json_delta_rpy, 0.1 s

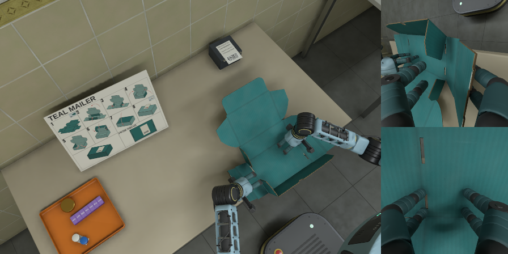R 499 -87 17, 0 0 -100, 1 100 0, 58, tips 19 -37 131, 19 37 131, -19 37 131, -19 -38 131. L 455 190 108, -3 -62 -79, 3 79 -62, 59, tips 19 38 131, 19 -37 131, -19 -37 132, -19 38 131. Base. Camera 344 538 1331, 33 -23 -92, -58 -81 -1

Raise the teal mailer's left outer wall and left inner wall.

{"right": {"grip": 0.49}, "left": {"position": {"x": -2.5, "y": -24.2, "z": 7.9}, "rotation": {"roll": 5.0, "pitch": -0.2, "yaw": 0.3}, "grip": 0.52}}
